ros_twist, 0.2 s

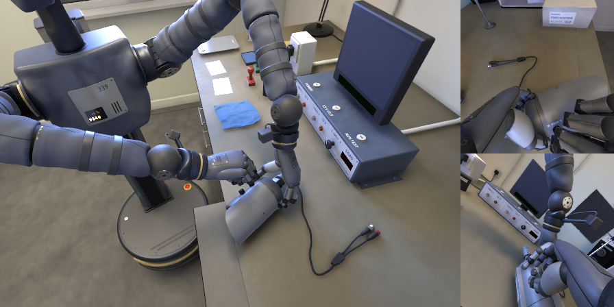R 517 240 96, 17 37 -91, 24 88 41, 10, tips 15 29 124, 15 65 125, 6 44 75, -10 40 66, -22 39 60. L 556 282 50, -24 -47 -85, -91 -20 37, 77, tips 13 -4 125, 21 -96 125, 4 -96 125, -13 -90 122, -27 -92 108. Camera 831 40 607, -59 31 -74, 52 85 -6

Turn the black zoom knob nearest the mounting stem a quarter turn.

right_twist: {linear: {x: 0.025, y: 0.020, z: -0.027}, angular: {x: 0.01, y: -0.09, z: -0.02}}
right_gripper: {position: 0.011}
right_thumb: {thumb_x: 0.000, thumb_y: 0.000, thumb_z: 0.000}
right_index: {index_x: 0.000, index_y: 0.000, index_z: 0.000}
right_middle: {middle_x: 0.000, middle_y: 0.000, middle_z: 0.000}
right_ring: {ring_x: 0.000, ring_y: 0.000, ring_z: 0.000}
right_little: {little_x: 0.000, little_y: 0.000, little_z: 0.000}
left_twist: {linear: {x: 0.000, y: 0.000, z: 0.000}, angular: {x: 0.00, y: 0.00, z: 0.00}}
left_gripper: {position: 0.062}
left_thumb: {thumb_x: 0.000, thumb_y: 0.000, thumb_z: 0.000}
left_index: {index_x: 0.000, index_y: 0.000, index_z: 0.000}
left_middle: {middle_x: 0.000, middle_y: 0.000, middle_z: 0.000}
left_ring: {ring_x: 0.000, ring_y: 0.000, ring_z: 0.000}
left_little: {little_x: 0.000, little_y: 0.000, little_z: 0.000}
